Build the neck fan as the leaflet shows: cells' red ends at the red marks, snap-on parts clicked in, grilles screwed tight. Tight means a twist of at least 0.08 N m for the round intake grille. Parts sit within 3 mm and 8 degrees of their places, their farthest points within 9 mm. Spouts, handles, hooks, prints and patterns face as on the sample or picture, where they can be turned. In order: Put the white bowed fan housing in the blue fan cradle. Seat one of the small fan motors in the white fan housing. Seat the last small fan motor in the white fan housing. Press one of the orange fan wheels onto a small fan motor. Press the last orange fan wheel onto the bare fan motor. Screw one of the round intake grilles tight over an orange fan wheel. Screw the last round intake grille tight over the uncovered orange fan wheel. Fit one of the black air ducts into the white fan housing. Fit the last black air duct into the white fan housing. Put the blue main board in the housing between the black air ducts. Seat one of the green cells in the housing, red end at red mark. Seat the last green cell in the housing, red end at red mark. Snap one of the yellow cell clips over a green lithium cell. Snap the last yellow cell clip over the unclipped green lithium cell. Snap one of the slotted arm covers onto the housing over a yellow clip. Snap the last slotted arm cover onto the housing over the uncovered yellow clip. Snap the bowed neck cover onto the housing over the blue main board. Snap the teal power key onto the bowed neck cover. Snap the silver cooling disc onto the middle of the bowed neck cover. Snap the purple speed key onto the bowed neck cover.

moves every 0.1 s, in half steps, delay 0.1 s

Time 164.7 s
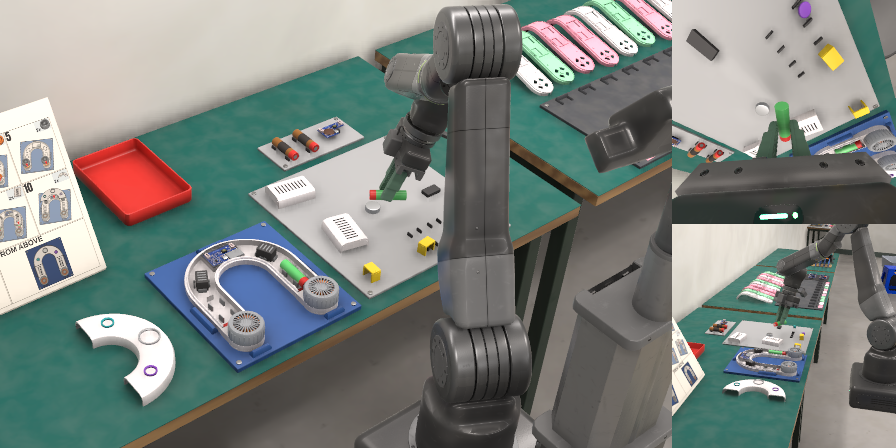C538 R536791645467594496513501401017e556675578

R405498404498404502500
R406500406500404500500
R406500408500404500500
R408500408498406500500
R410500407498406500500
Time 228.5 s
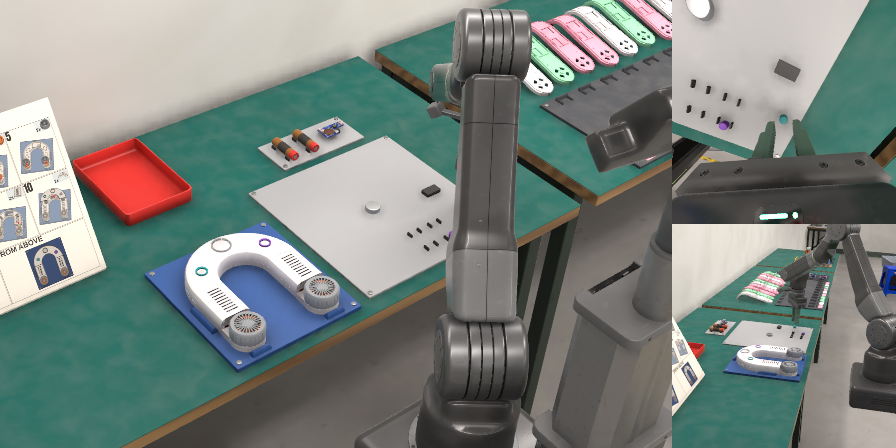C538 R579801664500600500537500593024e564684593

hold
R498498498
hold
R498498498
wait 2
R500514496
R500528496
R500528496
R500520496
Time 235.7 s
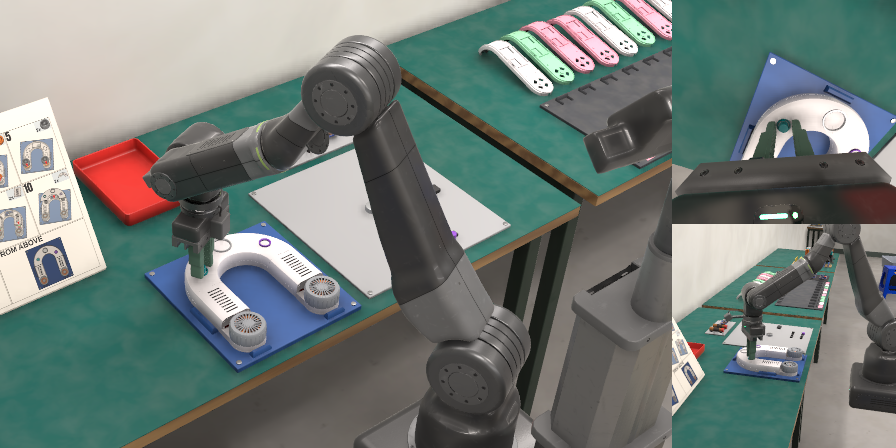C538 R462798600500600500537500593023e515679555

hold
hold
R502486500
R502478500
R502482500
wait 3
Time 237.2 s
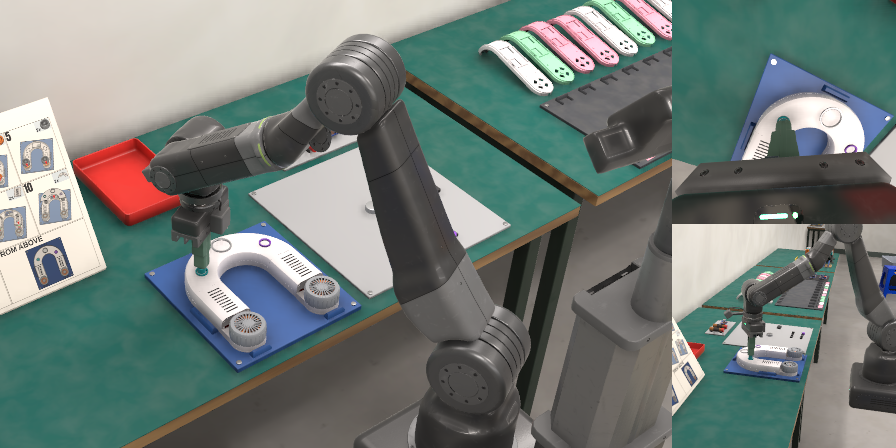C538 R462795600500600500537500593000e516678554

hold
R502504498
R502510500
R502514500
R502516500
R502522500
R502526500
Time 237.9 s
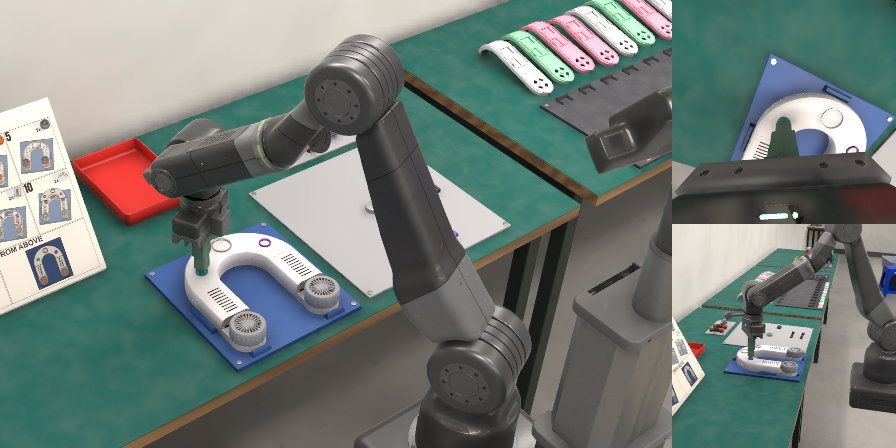C538 R462796600500600500537500593000e516678554

R502528500
hold
hold
R502510500
R502494500
R502492500
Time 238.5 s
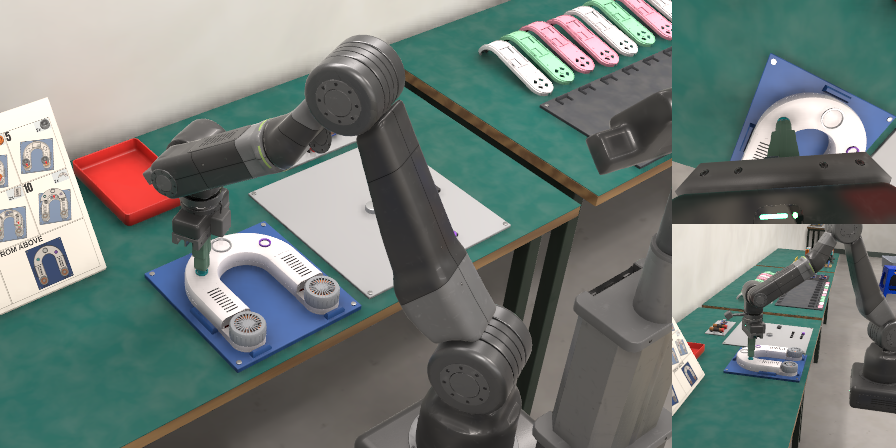C538 R462796600500600500537500593000e516678554

hold
hold
hold
R502492498500500500540
R504488502
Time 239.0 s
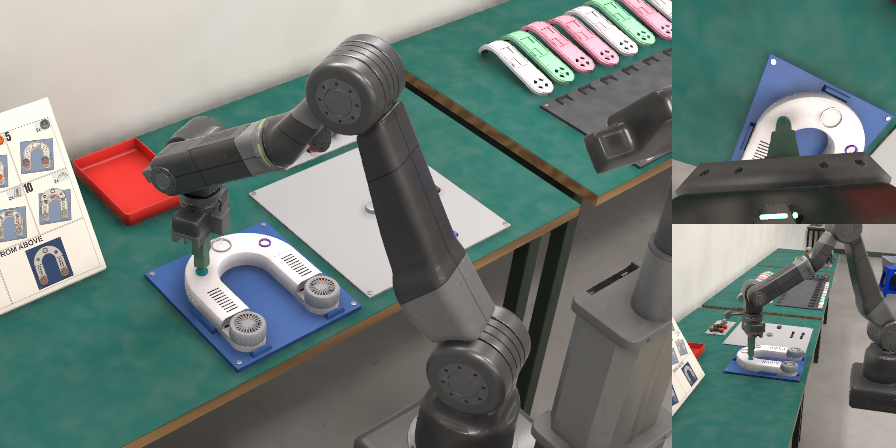C538 R462796600500600500537500593000e516678554

R524482518500504500500
R547478536500510500500
R573480554500520502500
R588488567500528500500
R597496574500534500500
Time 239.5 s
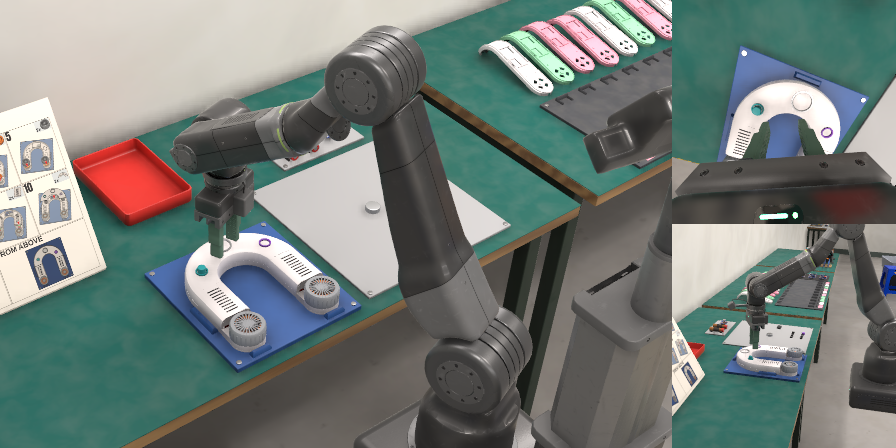C538 R473791609500600500547500589040e522675556

R597498576500534500500
R597498574502534500500
R595498574502534498500
R595500574500534498500
R595500574500534500500
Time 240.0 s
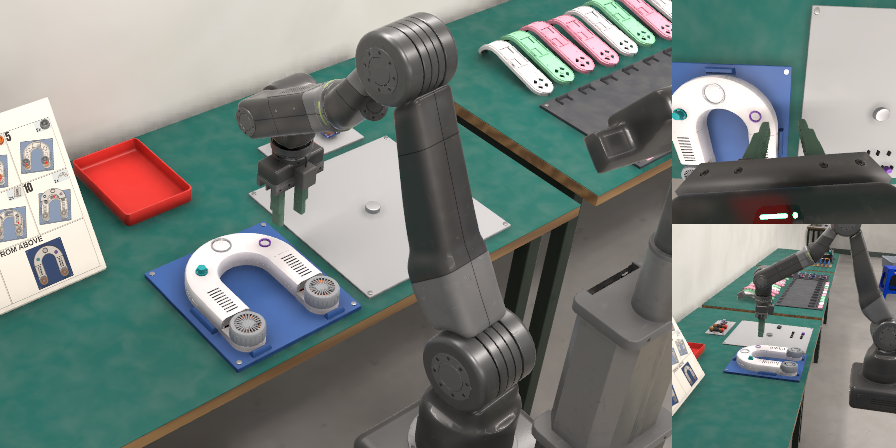C538 R499791630500600500572500569040e532674565

R595498574502534500500
R595500572502534500500
R595506572500534498500
R590514569500534498500
R575528558502526500500
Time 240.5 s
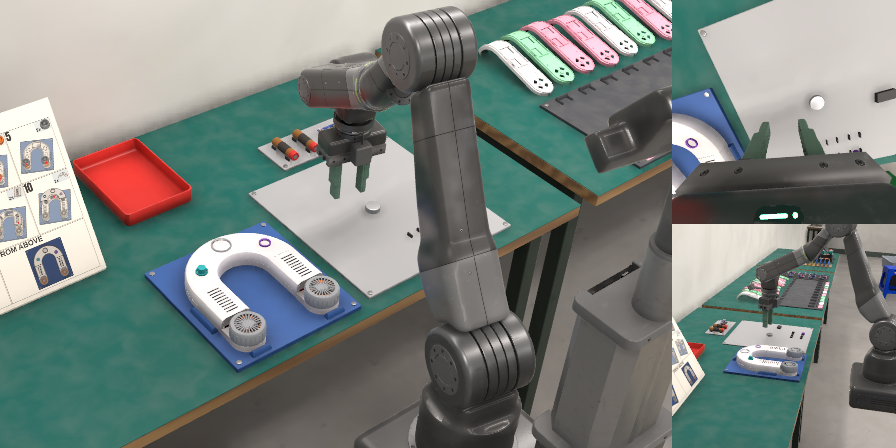C538 R524792650500600499590500543040e541677577

R556540541502518500500
R532540523
R513530509502504500500
R502514500
R500504498
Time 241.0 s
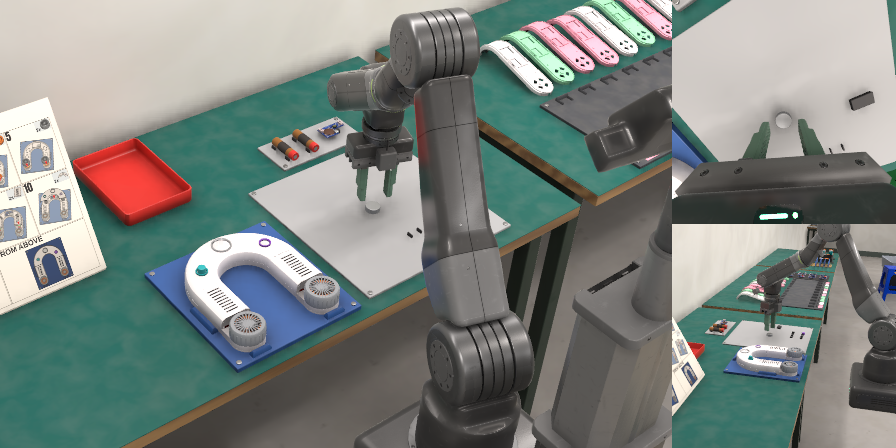C538 R535801659499600500595500531040e544683588

hold
hold
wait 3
R498498496
hold
hold
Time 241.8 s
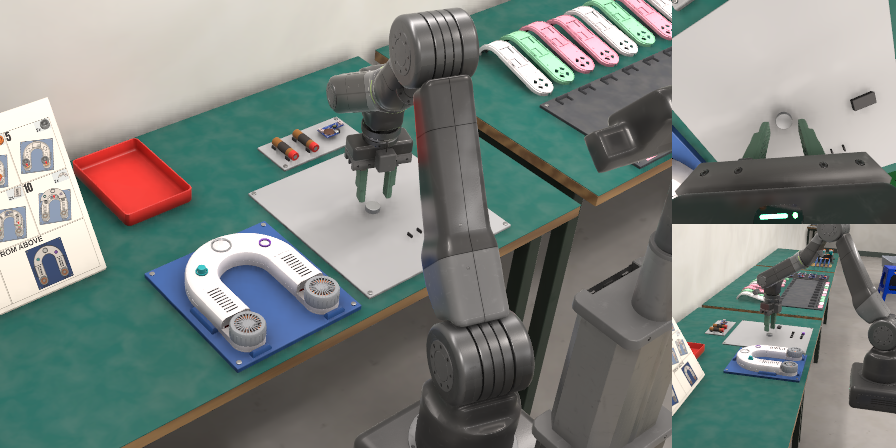C538 R534801658500600501595500531040e543683588

R500498498
hold
R500500498
R500514498
R500526498
R500528498
R502520496
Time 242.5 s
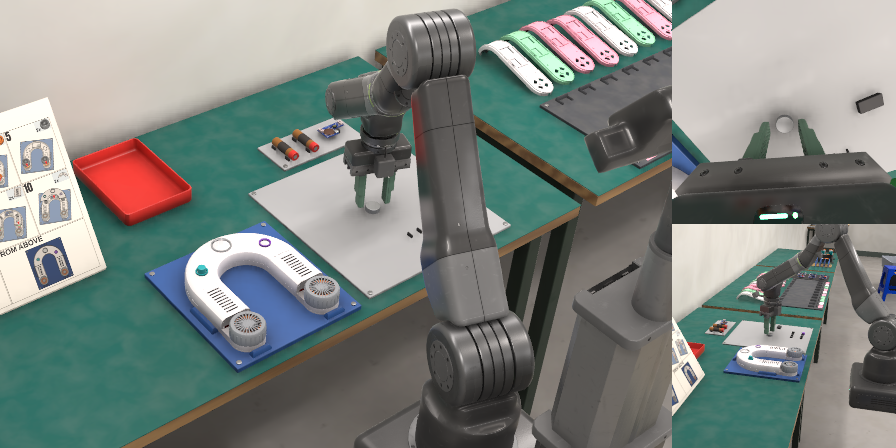C538 R534805659500600500595500531040e543684589

R502510498500500500500
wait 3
R500498496500500500482
hold
R500498498
hold
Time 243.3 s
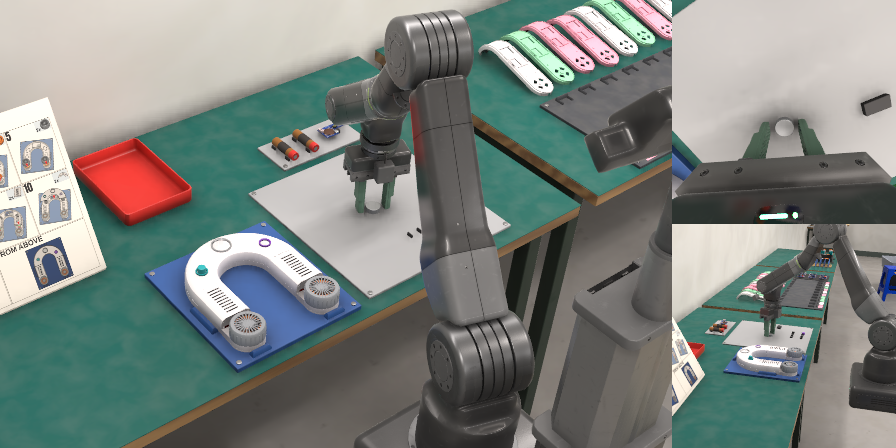C538 R534807658500600500595500531040e542685591

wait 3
R500500498500500500495
hold
hold
R500482498
R496462496500498498500
R474442482500492500500
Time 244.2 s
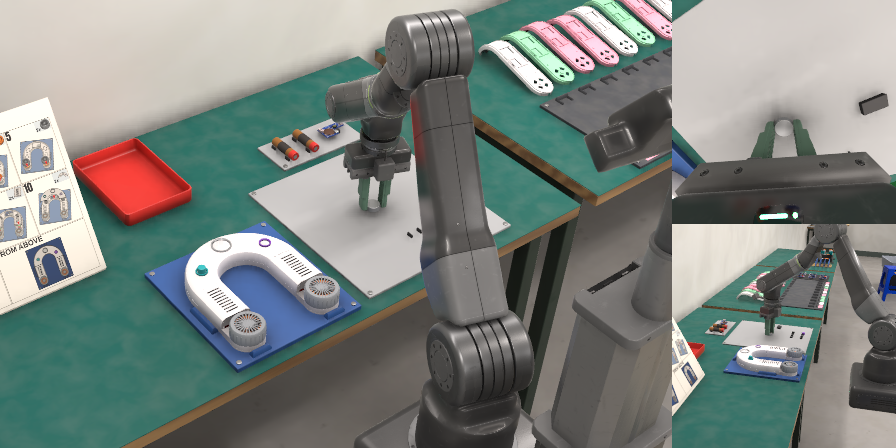C538 R534805658500600500595500532026e543685590

R447432464500486500500
R419446447500478500500
R398472436500472500500
R390490431500470500500
R390496431500470500500
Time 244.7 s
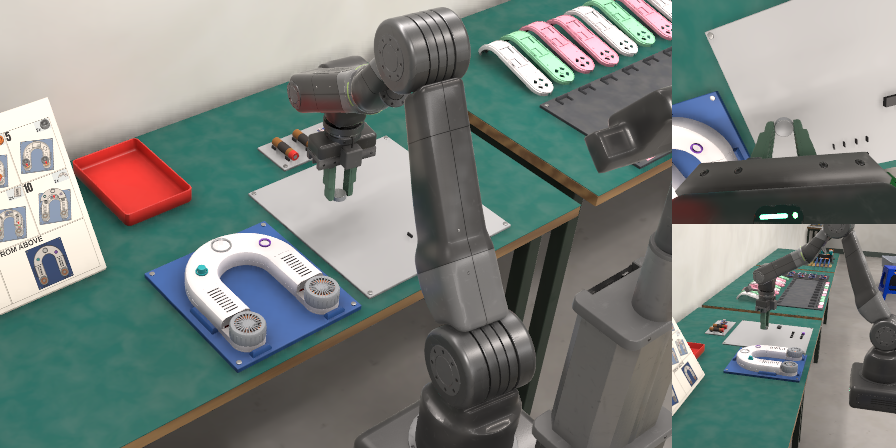C538 R515793646500600500587499549026e538678577

R392498431500470502500
R392500431498470502500
R390500431498470500500
R392500433500470500500
R404502438500474502500
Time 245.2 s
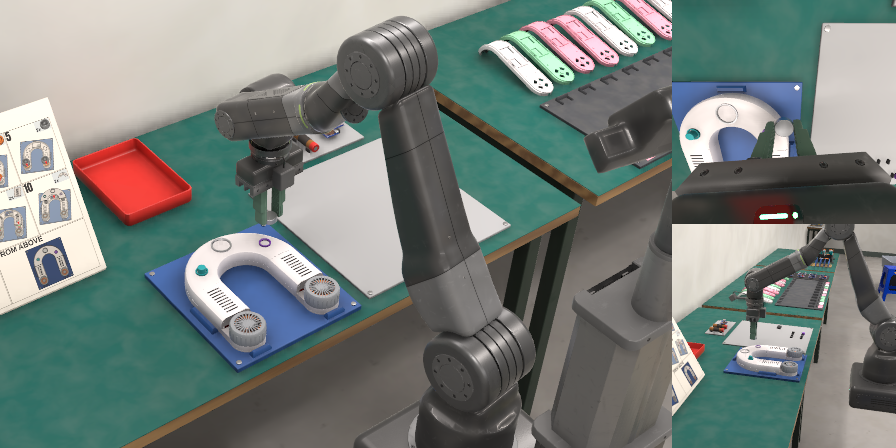C538 R485793628501600500570499571026e527678568

R419504447500480502500
R443508465
R466510479
R485506489498498502500
hold
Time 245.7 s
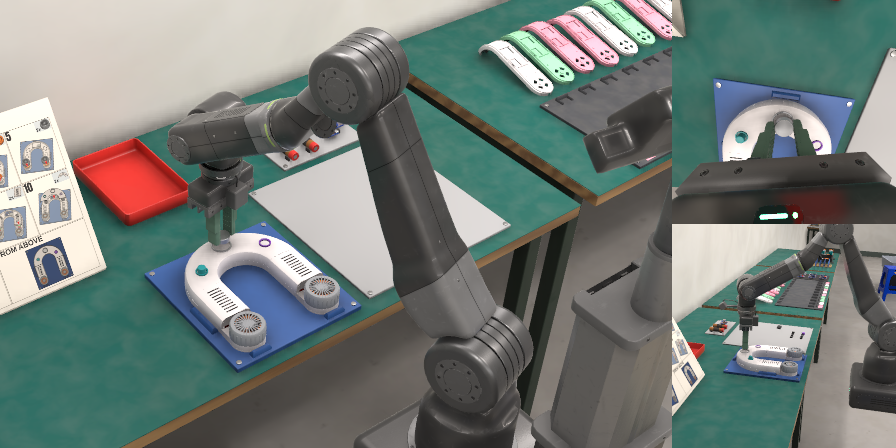C538 R468795617500600500561500579026e518680563

R502498500500500500500
hold
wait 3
R504498500
R504498502
hold
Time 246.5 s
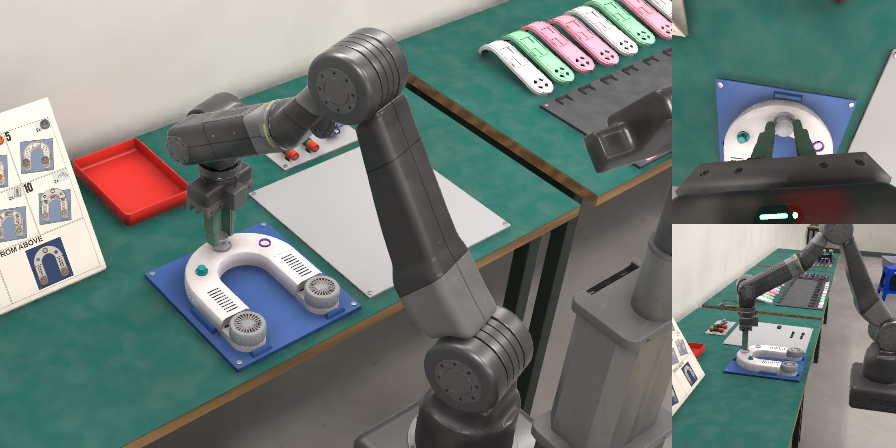C538 R468795617500600500561500579026e517680563

hold
hold
R502506498
R504512498
R504512498
R502510498
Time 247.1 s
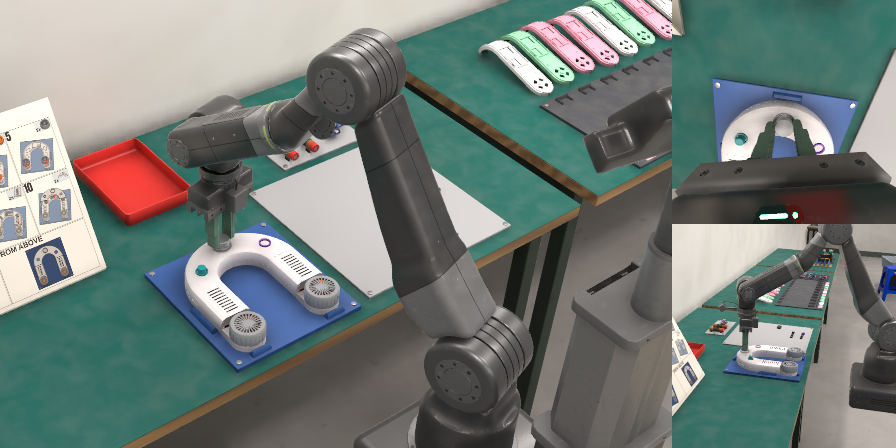C538 R468797617500600500561500579026e517680563

hold
R502502500
hold
hold
R502500500500500500510
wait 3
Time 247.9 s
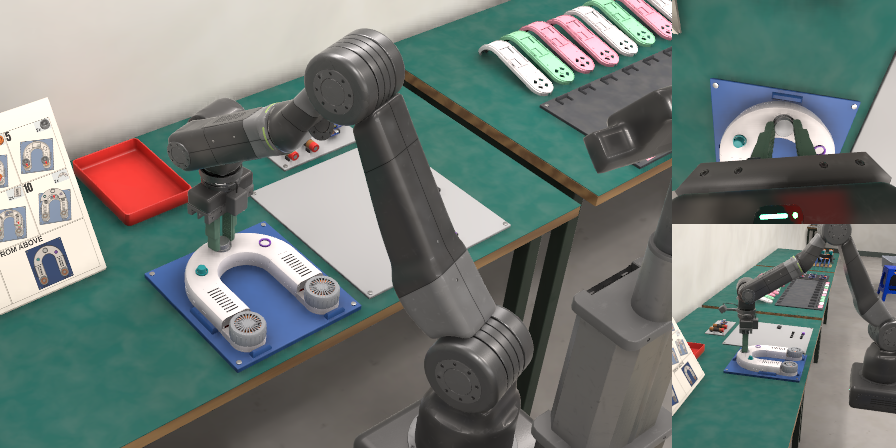C538 R468798617500600500561500579026e516681564

hold
R502498498
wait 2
R502488500
R502480500
hold
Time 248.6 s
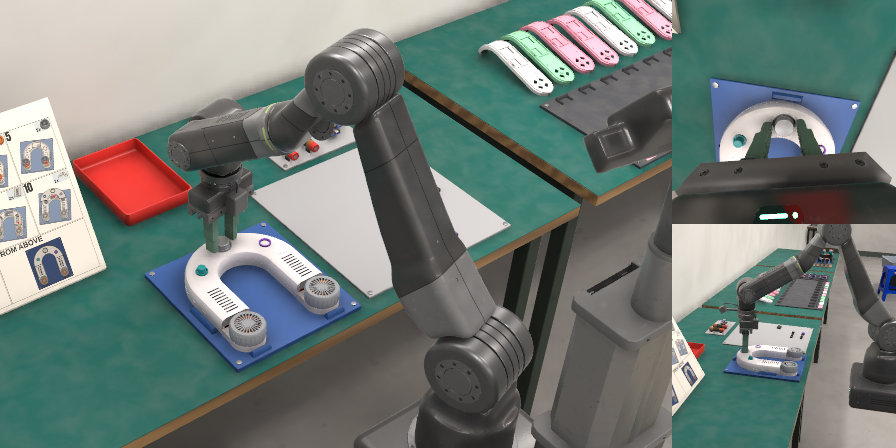C538 R469797617500600500561500579036e517681563

R502494498
hold
hold
R502500500500500500464
hold
hold
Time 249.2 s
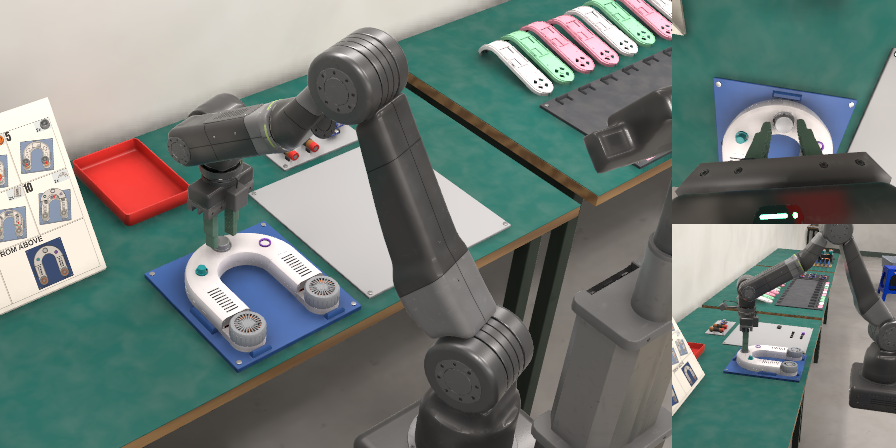C538 R469796617500600500561500579036e517680563

hold
hold
hold
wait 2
R500502498
R500508498
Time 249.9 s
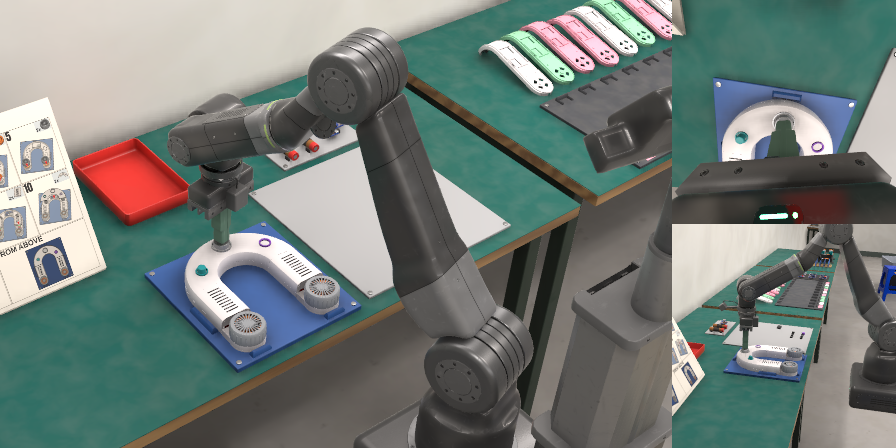C538 R469796617500600500561500579000e517680563

R502514500
R502518500
R502524500
R502528500
R502530500
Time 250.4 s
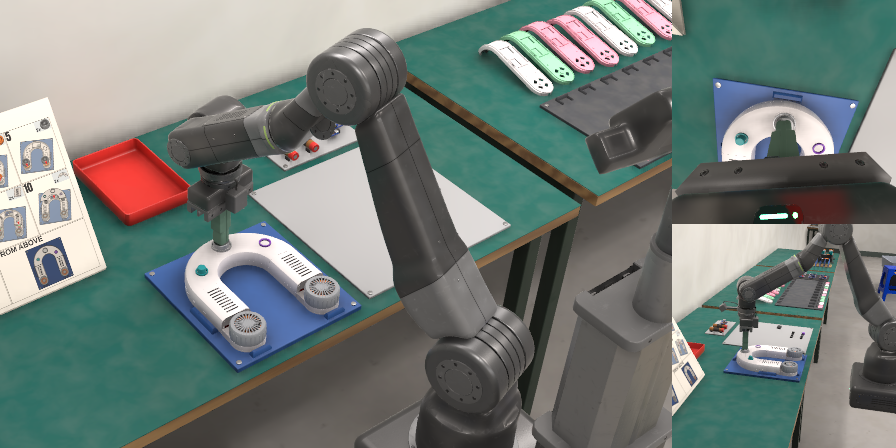C538 R468796617500600500561500579000e517680563

hold
hold
hold
R504510500
R504496500
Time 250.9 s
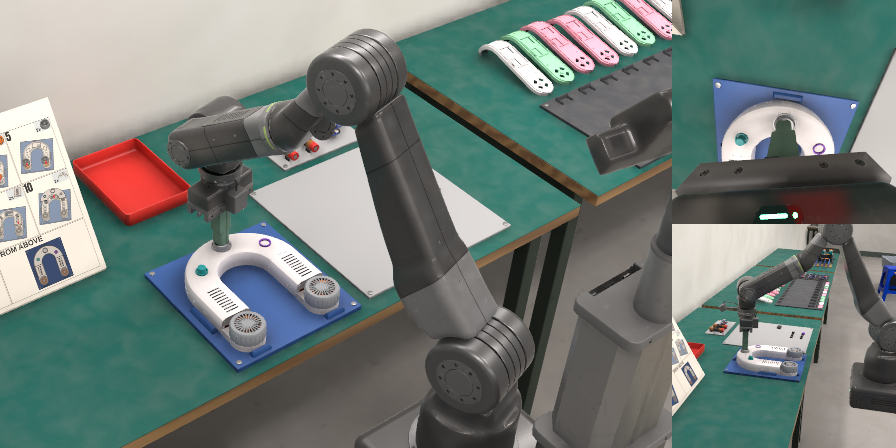C538 R468797617500600500561500579000e516681563

R504492500
hold
hold
hold
R502494498500500500523
R506488499500502500500
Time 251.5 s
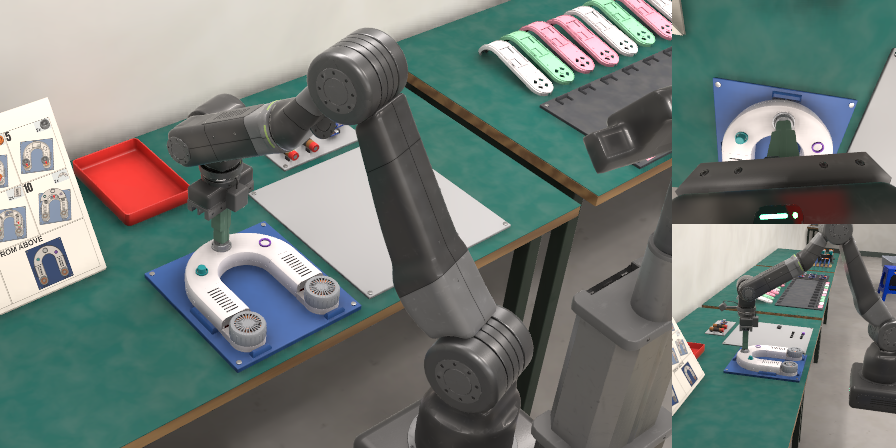C538 R469796617500600500561500579000e517680563

R533480507500508502500
R565478514500520502500
R598482520500540500500
R618490524500560498500
R629496527500568500500
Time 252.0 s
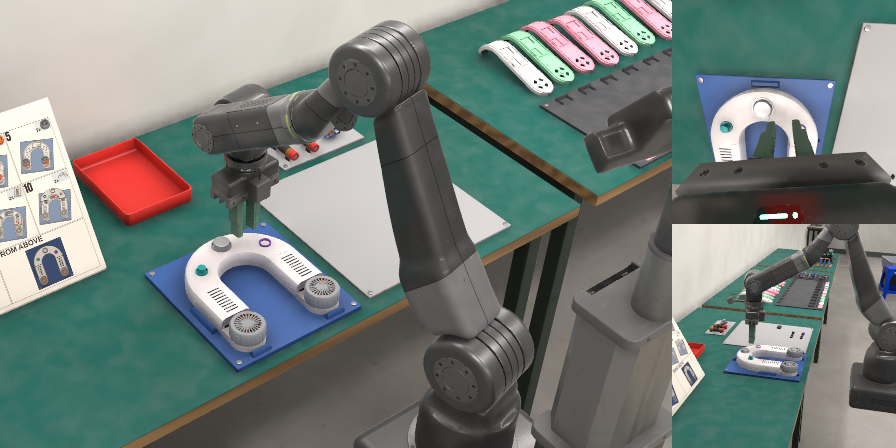C538 R481792620500600500573500568023e526676562

R631498529500570500500
R631498527500570498500
R629498527500570498500
R629498527502570500500
R629500527502570500500
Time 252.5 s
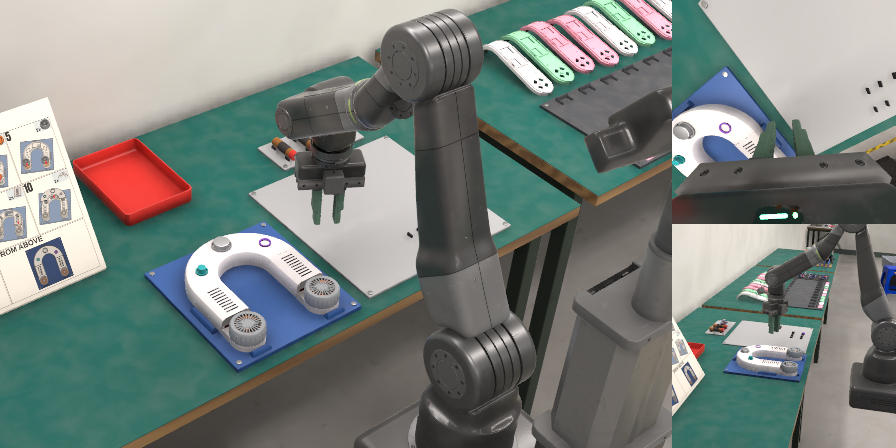C538 R516791628500600500600500510023e541671563

R629500527500570498500
R629500529500570498500
R629504529500570498500
R625510527500568498500
R609524525500556498500
